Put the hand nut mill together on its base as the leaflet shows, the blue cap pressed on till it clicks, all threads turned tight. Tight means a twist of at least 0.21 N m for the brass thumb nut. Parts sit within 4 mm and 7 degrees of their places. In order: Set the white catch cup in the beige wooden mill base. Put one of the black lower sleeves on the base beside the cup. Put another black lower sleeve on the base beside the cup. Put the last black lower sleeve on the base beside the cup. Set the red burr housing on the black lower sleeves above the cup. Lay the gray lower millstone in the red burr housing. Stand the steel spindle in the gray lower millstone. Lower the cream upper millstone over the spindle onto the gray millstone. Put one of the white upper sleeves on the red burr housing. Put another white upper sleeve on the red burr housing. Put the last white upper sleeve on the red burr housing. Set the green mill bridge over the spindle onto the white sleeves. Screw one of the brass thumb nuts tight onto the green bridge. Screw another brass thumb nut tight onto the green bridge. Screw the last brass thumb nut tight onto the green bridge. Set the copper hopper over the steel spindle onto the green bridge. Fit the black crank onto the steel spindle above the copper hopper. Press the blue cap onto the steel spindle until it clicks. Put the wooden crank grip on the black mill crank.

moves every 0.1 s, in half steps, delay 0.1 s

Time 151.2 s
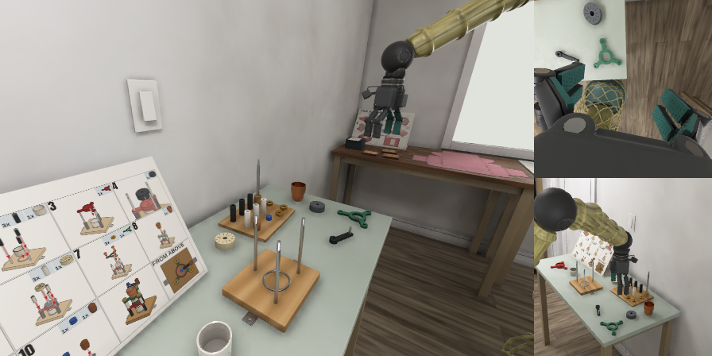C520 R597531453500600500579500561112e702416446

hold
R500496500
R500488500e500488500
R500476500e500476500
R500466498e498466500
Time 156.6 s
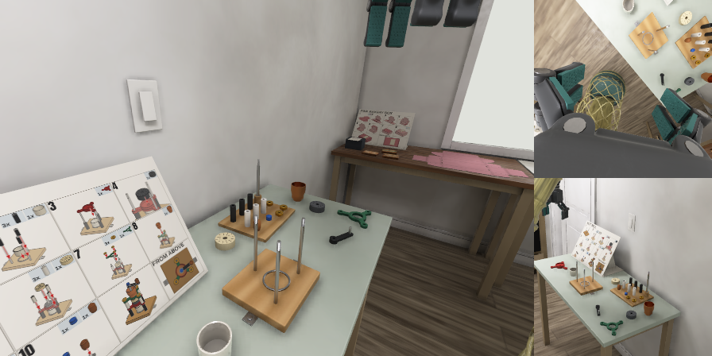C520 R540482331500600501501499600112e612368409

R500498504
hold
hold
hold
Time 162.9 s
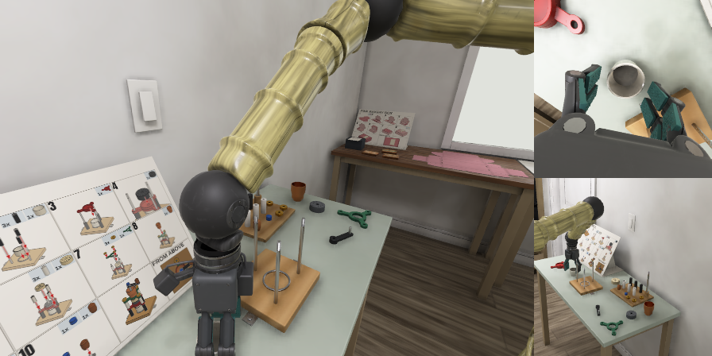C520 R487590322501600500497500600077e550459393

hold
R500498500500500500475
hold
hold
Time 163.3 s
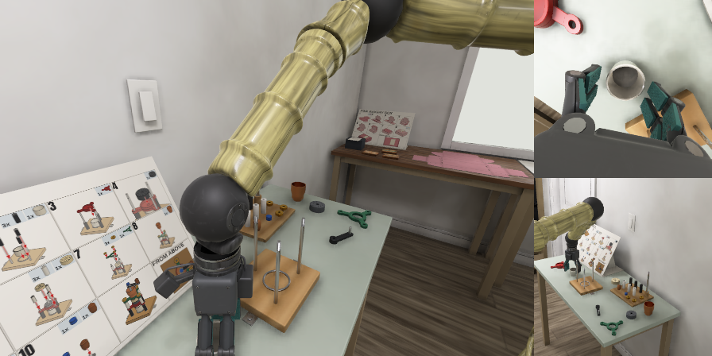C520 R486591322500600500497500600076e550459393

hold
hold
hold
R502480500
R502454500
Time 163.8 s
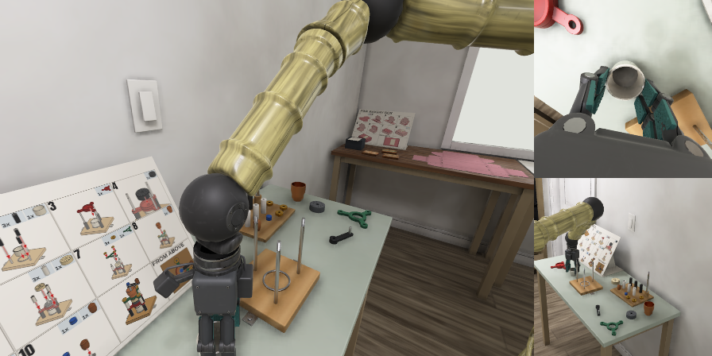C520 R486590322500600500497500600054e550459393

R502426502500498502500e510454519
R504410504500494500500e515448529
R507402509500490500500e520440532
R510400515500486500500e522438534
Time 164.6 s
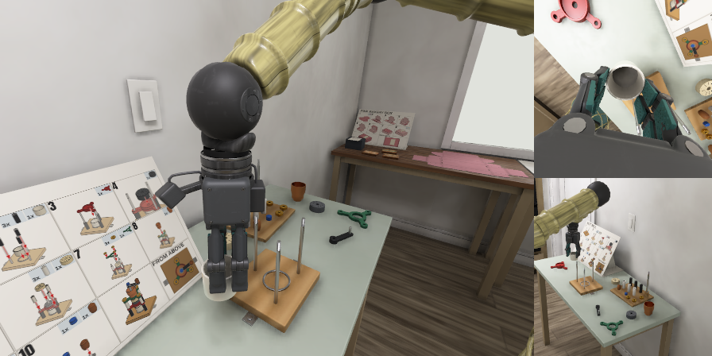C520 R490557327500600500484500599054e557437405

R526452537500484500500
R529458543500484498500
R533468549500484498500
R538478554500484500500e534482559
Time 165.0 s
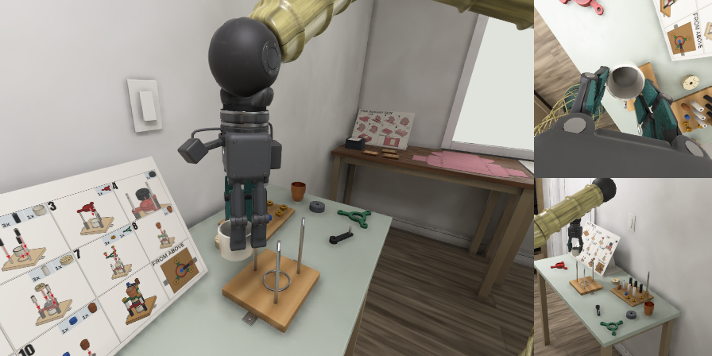C520 R495545335500600500472500596054e564430415

R545486566502484500500e539488568
R550490575502484500500e546490574
R548502569500486500500e543496566
R540512558500490498500e534502553
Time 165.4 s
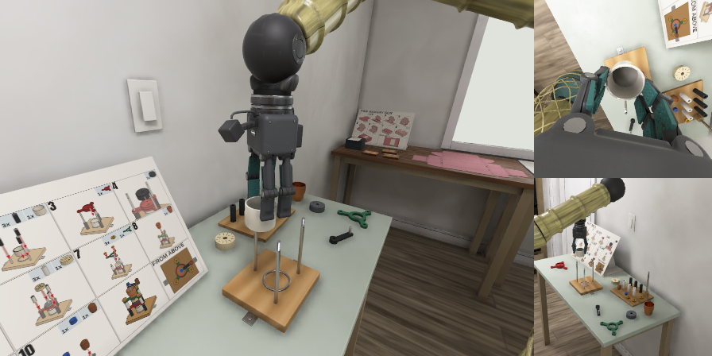C520 R505542350499600500460500592054e573426430

R529528543500494498500e520510536
R519538530502496500500e509516523
R514542517
R507536505
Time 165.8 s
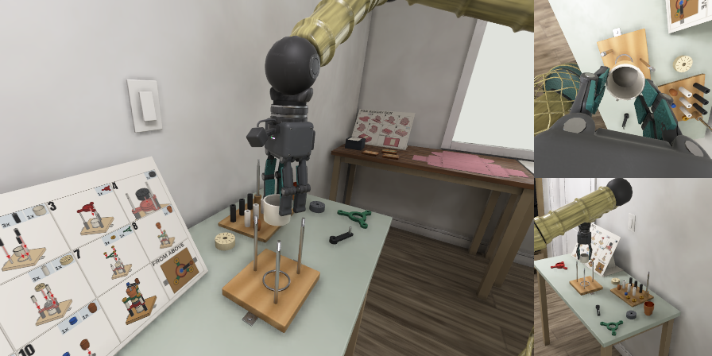C520 R512547360500600500455500589054e578428439

R502520500
hold
hold
hold
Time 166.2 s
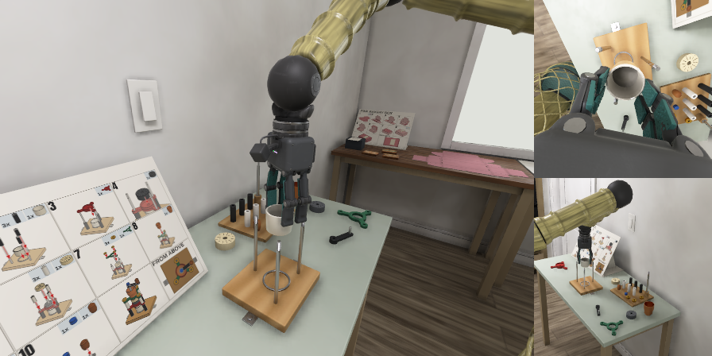C520 R512553361500600500455500589054e577430439

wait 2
R500498498
R500498498
hold
R500500498
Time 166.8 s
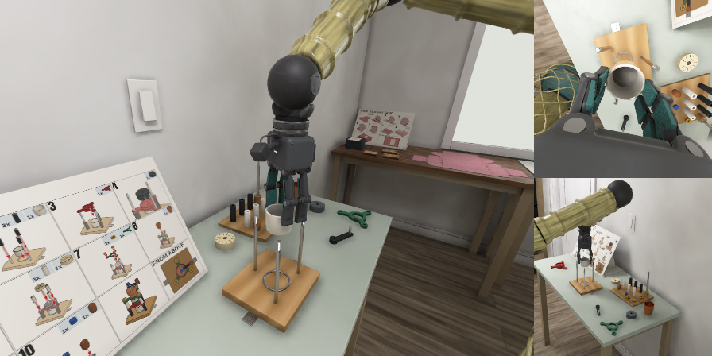C520 R512552361500600500455500589054e577430439

hold
hold
R502516498
R502534498
R500548500e485528494
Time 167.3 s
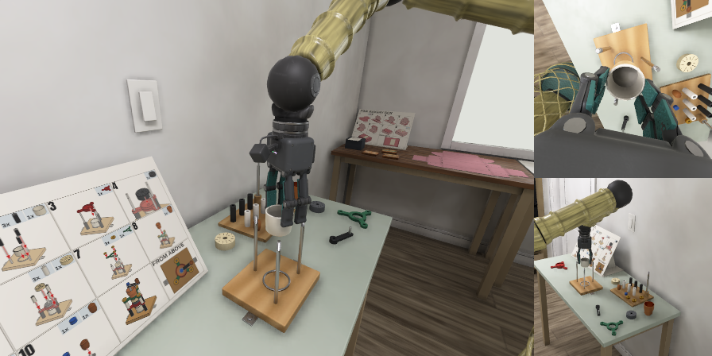C520 R512554361500600500455500589054e576430438

R500554500e486534498
R502556498
R502554498
R500554498
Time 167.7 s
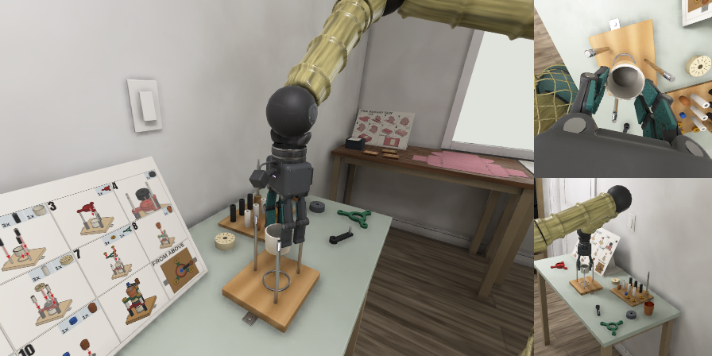C520 R512565361500600500455500589054e572437437

R502556498e485534494
R502556500
R502554500
R500544498500500500500
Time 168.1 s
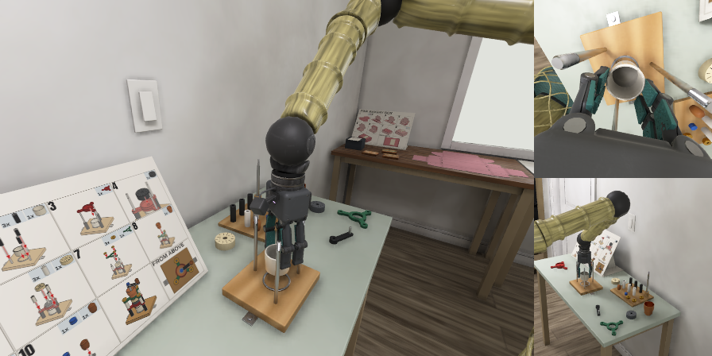C520 R513578360500600500455500589054e569444434

R500532498
R500516498
hold
hold
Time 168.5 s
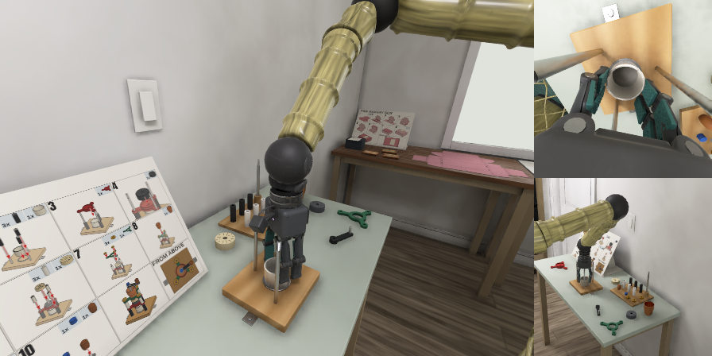C520 R513586360500600500455500589054e566448432

R500500500500500500510
hold
hold
R502498500
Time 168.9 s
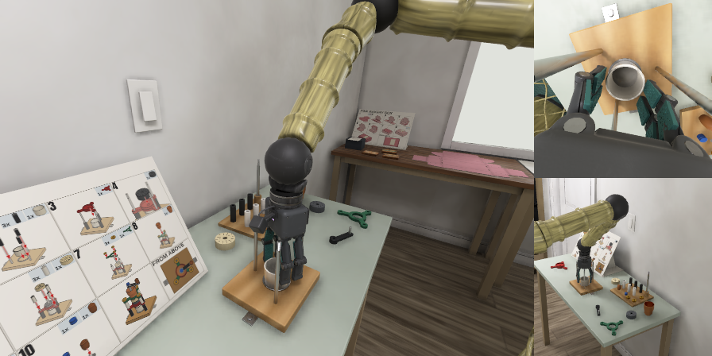C520 R512586360500600500455500589064e566448432

R502496500
R500480498e507494509
R500462498
R502444500
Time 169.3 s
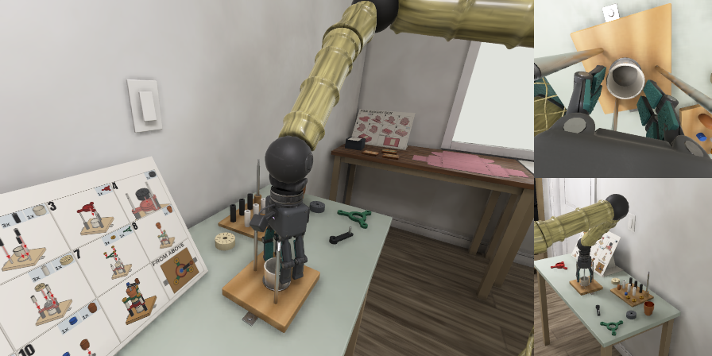C520 R513584360500600500455500589064e567447432

R502434500
R500430498e520466516
R500432500e522470520
R498436504
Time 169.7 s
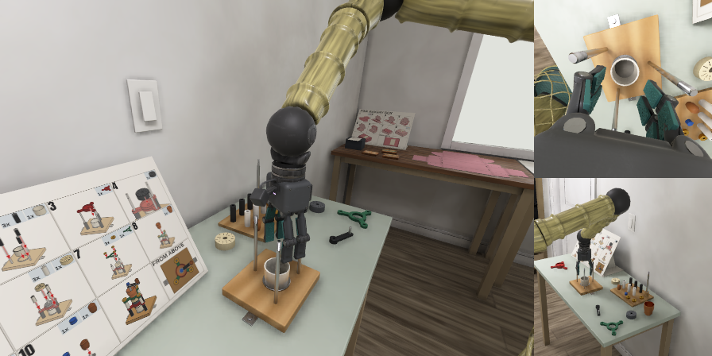C520 R513570360500600500455500589064e571439435

R495438507
R492446515
R486456524e520488522
R480466534500498500500
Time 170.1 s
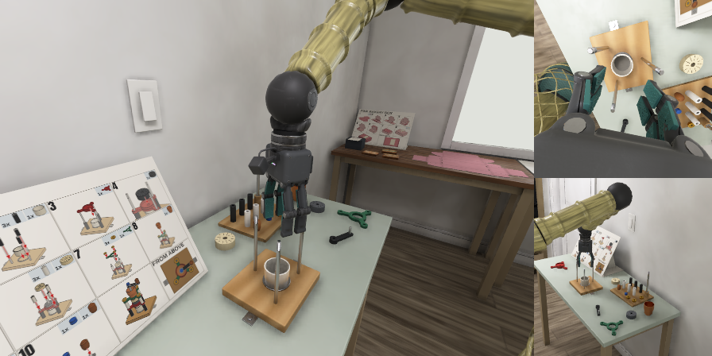C520 R512557362500600500455500589064e575432439

R477476545500498500497
R471482553
R466488560500498500490e517510526
R461496571e515520529
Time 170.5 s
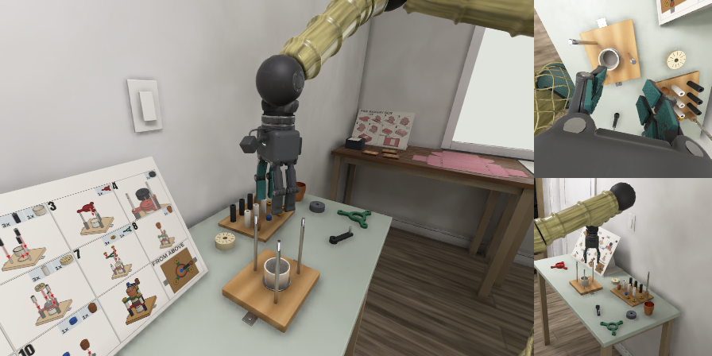C520 R506551372500600500454500589061e580432444

R456504579500498500488e513524527
R451512588500496500500e509528523
R448518594500494500493e506532521
R446520598e504534518
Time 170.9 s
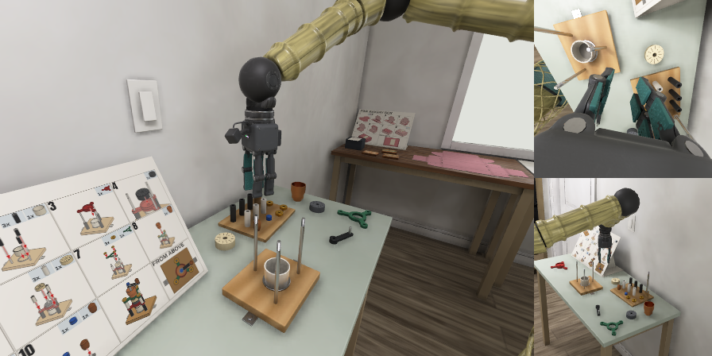C520 R496552389501600499452501588039e583437450

R448524598502496502500e501536514
R449528590502496502500e497536508
R454532579e492536503
R461536567500498502500e490536499
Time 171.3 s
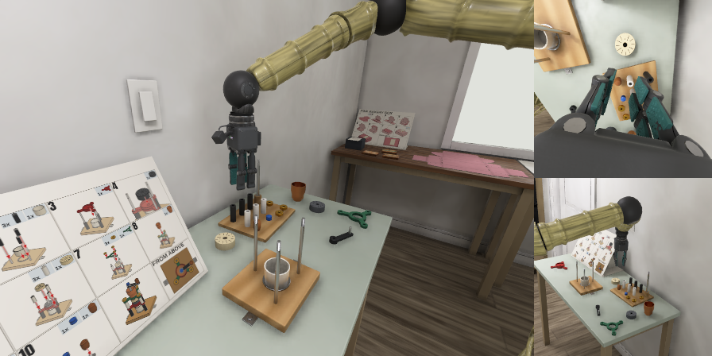C520 R485557410501600499449501586033e582445453

R470540554e492536499
R478542541
R485542526
R491538513
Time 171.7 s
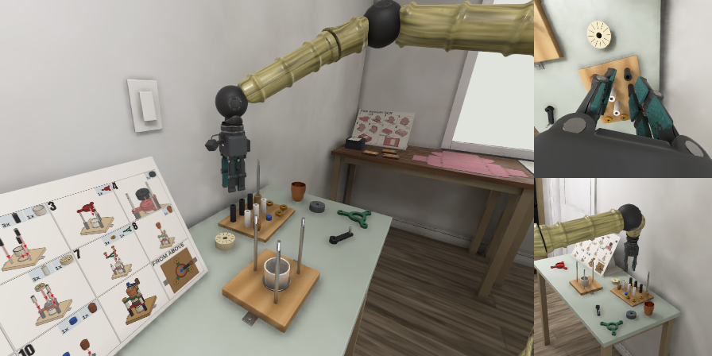C520 R477566423501600499448501585033e580453453

R498532504
R500518500
hold
hold
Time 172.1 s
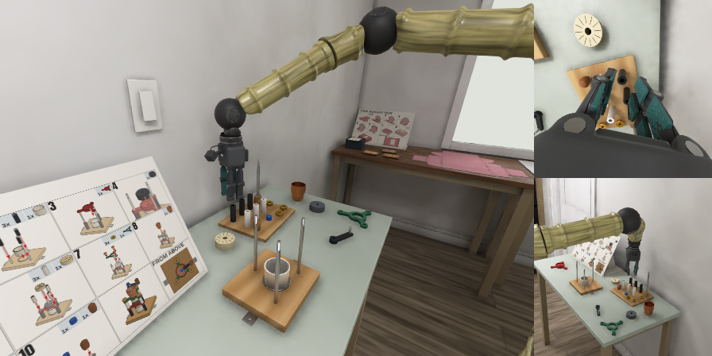C520 R476573425500600499448501585033e578457451

hold
hold
R504512498
R504526498
R504534498e494520497
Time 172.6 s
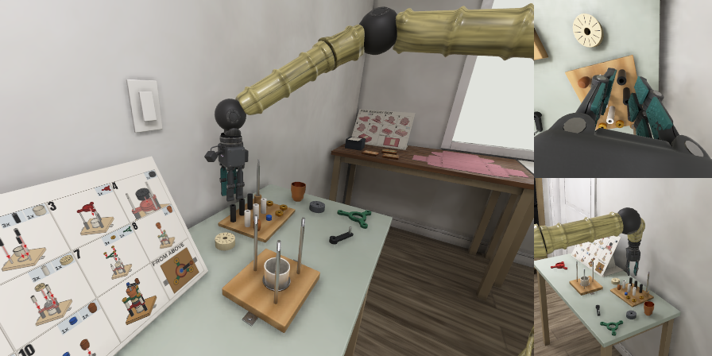C520 R476574425500600499448500585033e578457451

R502534498e494522497
R502532498e493518495
R502524498e494518497
R502512498
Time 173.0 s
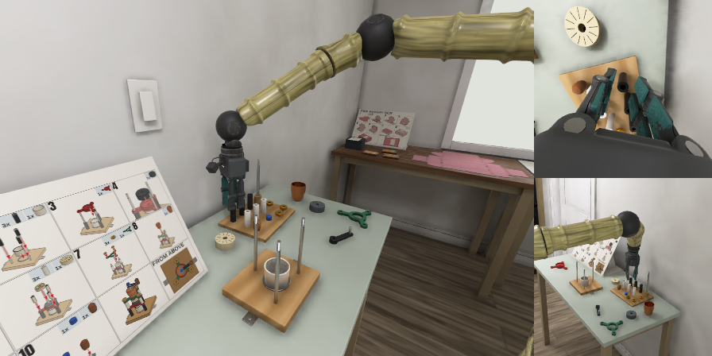C520 R477582425500600499448501585033e577462450

hold
R500498498
R500498498502498500475
hold
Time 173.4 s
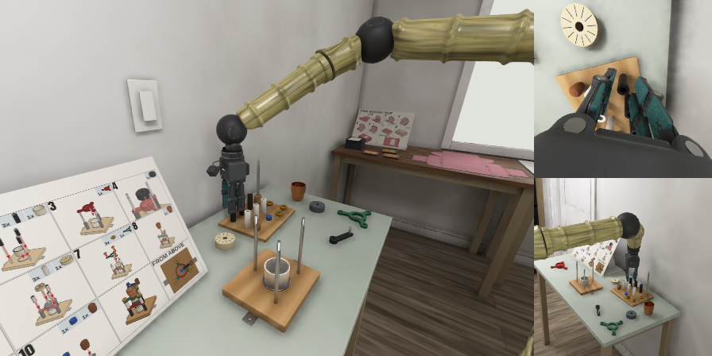C520 R477583425500600499448500585033e576463450

R500498498500500500500
hold
hold
hold
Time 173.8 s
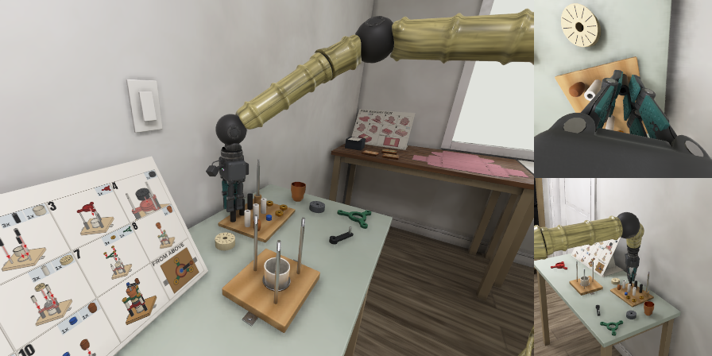C520 R477583425500600500447500585014e576463450

R502480498
R502460498
R502442496
R503434492e515464510
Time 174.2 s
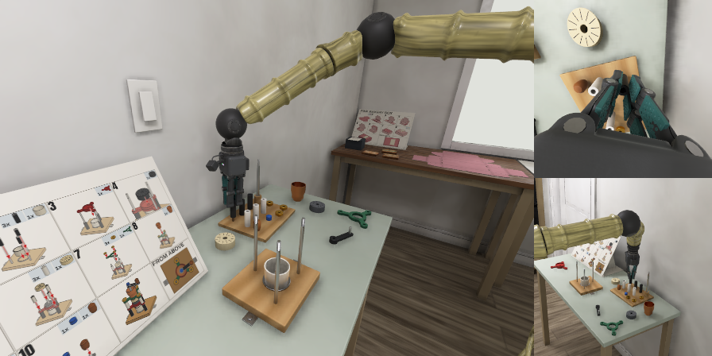C520 R477578424500600500447500585014e577460450

R506434485e515464510
R510438479e513468509
R511442469
R514446460
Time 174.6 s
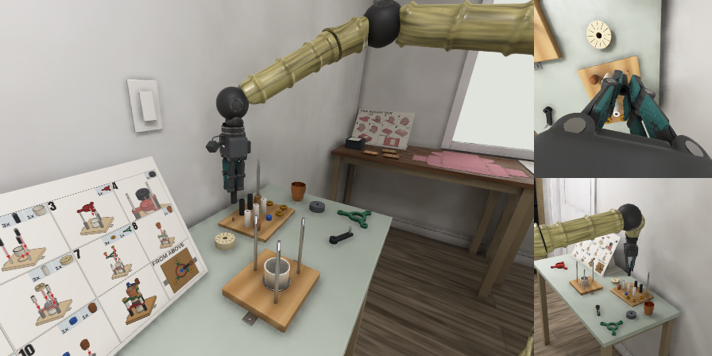C520 R478564421500600500447500585014e580452453

R519448452500502500500
R522452443
R523456437500502498500e503470494
R527460429500502498500e501470490
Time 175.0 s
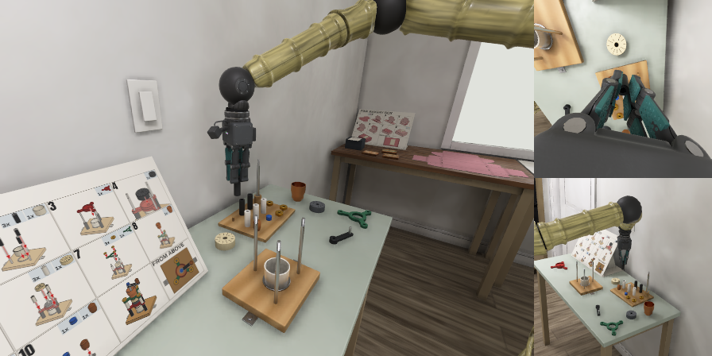C520 R483553410499600500448500586014e582443453

R530464422500502498500e499468486
R533466416500504498500e496468482
R536466406e494468479
R539470397500502500500e489466471
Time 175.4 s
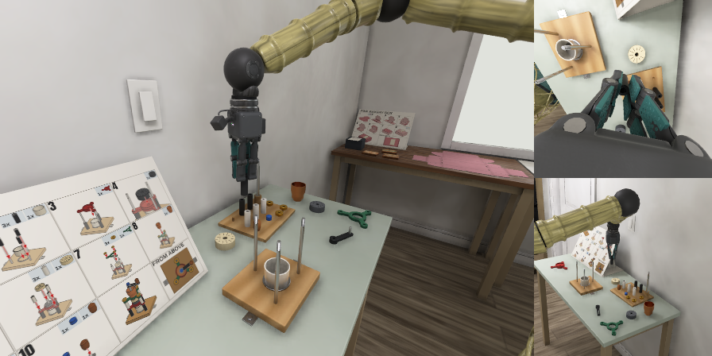C520 R490545393500600500451500587014e582436450

R541472393500504500500e486466465
R543474391e484468461
R543474391e481468458
R541476393500502498500e479470454
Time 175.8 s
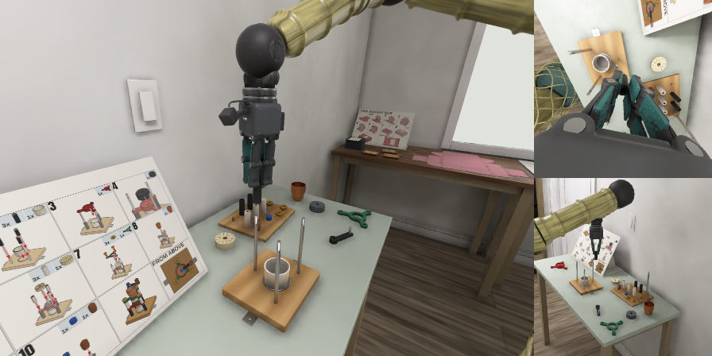C520 R499539369500600501452499588014e580429442

R538482401498504498500e481476458
R533492414e482482460
R525506435e482492466
R519516454500500500500e481504472
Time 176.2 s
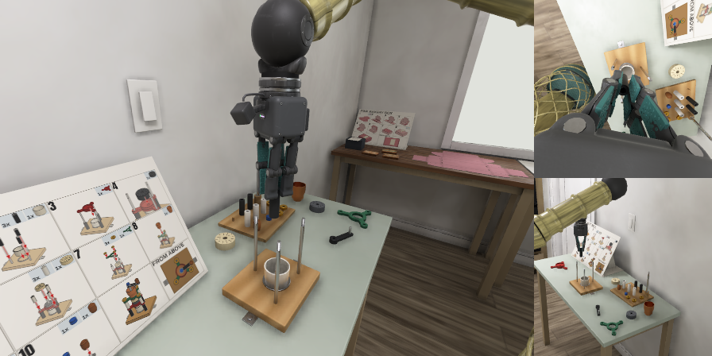C520 R507536349500600500454500589014e575423432

R511524475
R505526489
R502518496
hold
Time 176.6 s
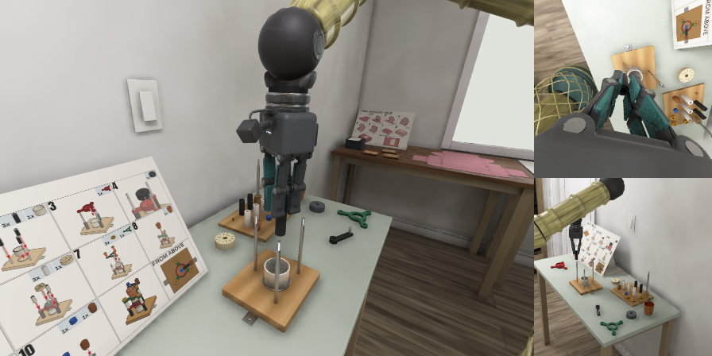C520 R509542344500600500454500589014e572424428

hold
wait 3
R500500502
hold
hold
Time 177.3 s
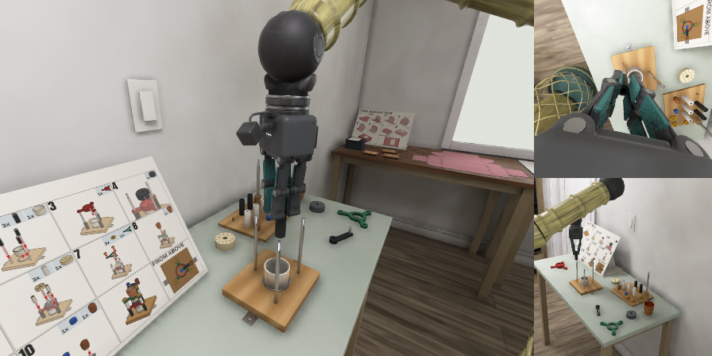C520 R509542344500600500454500589014e572424427

hold
R500502500
R500506500
R500508500
R500510500
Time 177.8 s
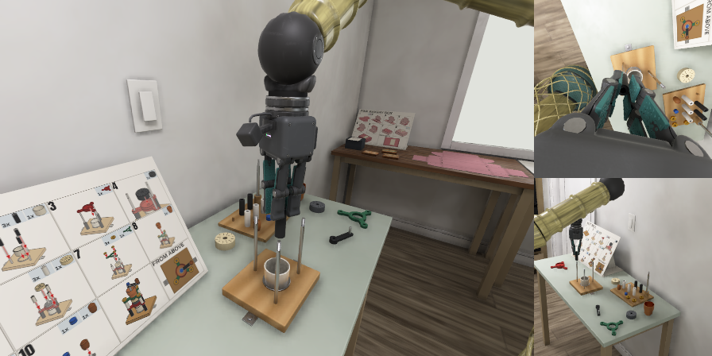C520 R509543345500600500454500589014e572425427

R500510500
R500510500
R500510500
R500510500
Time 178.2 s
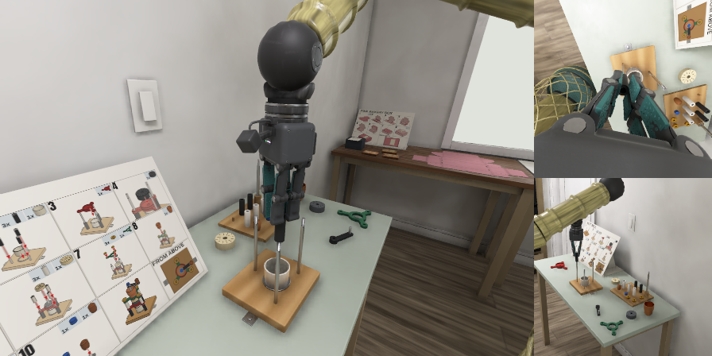C520 R509545345500600500454500589014e571426427

R500510500
R500510500
R500510500
R500508498
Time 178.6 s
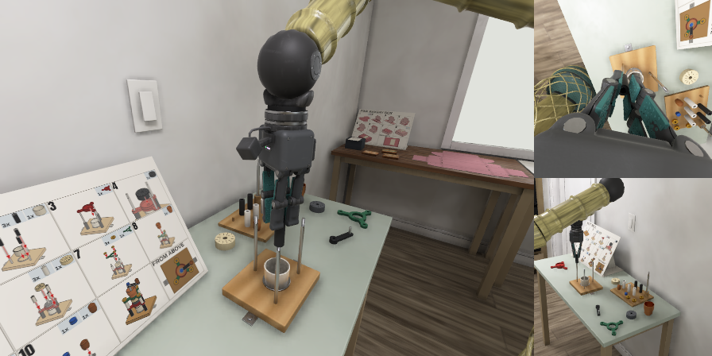C520 R509547345500600500454500589014e570427427

R500508498
R500510500e496512502
R500510500
R500510500
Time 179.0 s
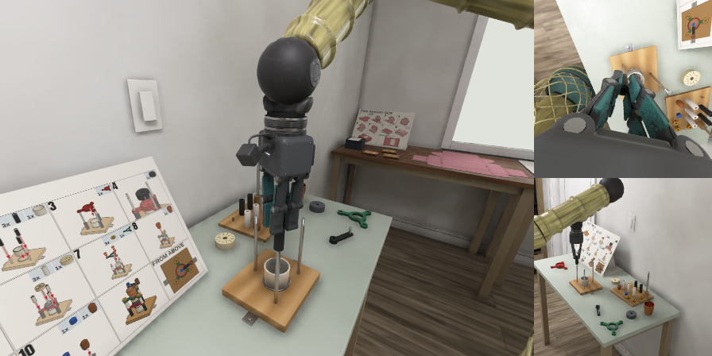C520 R509550345500600500454500589014e570428426

R502510500
hold
R500500498
hold
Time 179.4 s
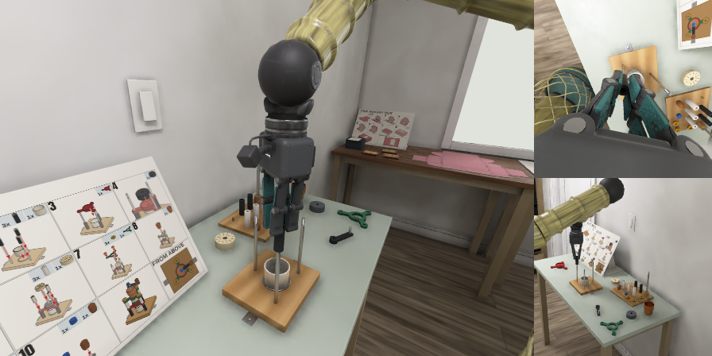C520 R509550345500600500454500589014e570428427

hold
hold
hold
R500500500
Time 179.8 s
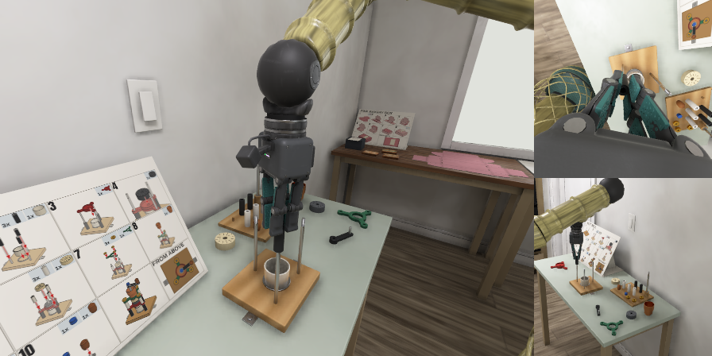C520 R509550345500600500454500589014e569428426

hold
R500502500
hold
R500502498500502498500
R500502498
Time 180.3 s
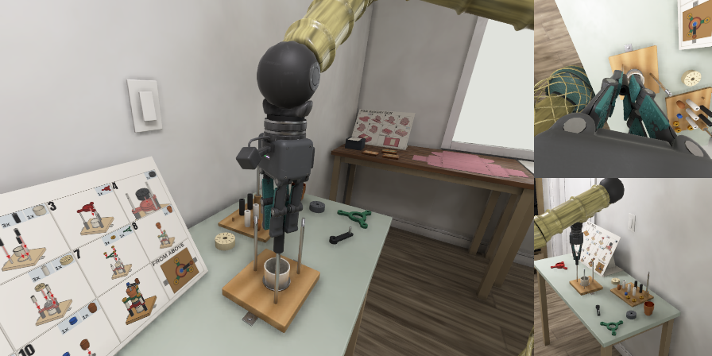C520 R509550345500600500454500589014e569429426

R502504500500498500500
hold
R500502502500500500500
hold
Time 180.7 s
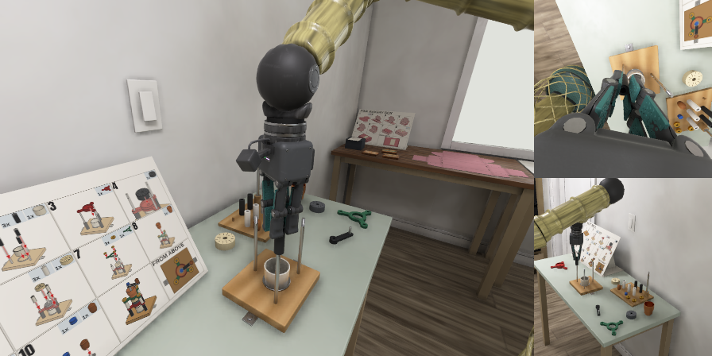C520 R509551345501600500454500589014e569429426

R500502500
hold
hold
hold
R500516500
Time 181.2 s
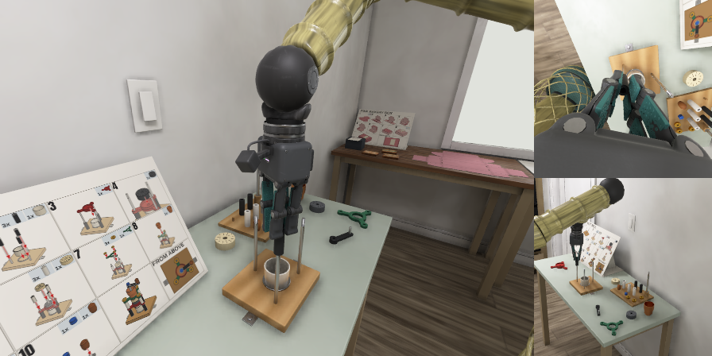C520 R509552345501600500454501589014e569429426

R500536500
R500552500e485528492
R500560500e483534490
R500566500e480536486
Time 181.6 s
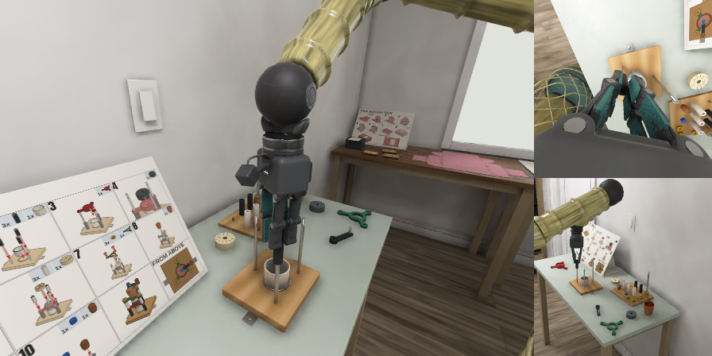C520 R509558345501600500454501589014e567433425

R500566500500502502500e483536490
R500564500e483536488
R500562500e485536488
R500550500e487530487
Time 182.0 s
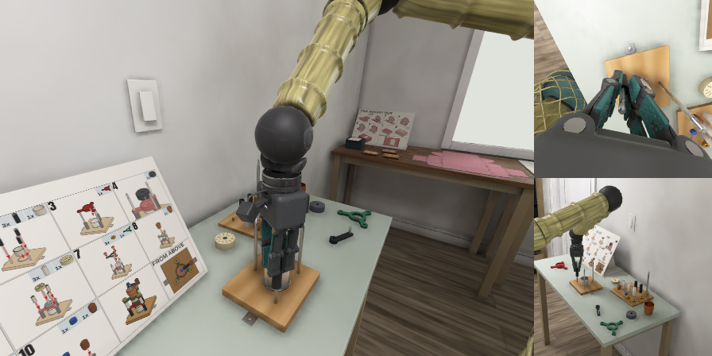C520 R509573345501600500455500589014e563441422

R500536500e491522493
R500516500
hold
hold
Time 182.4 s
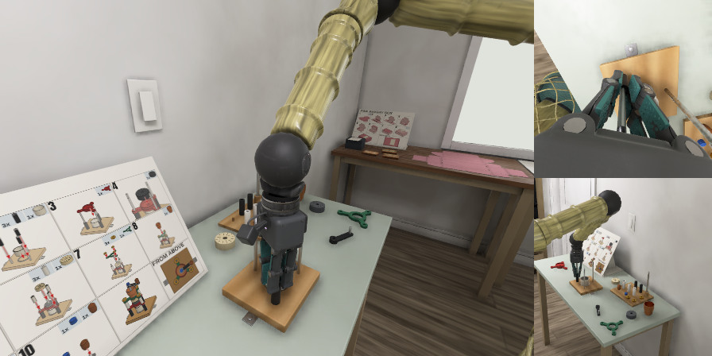C520 R509581345501600500455500589014e561446420

hold
R500498500500500500515
hold
hold
hold
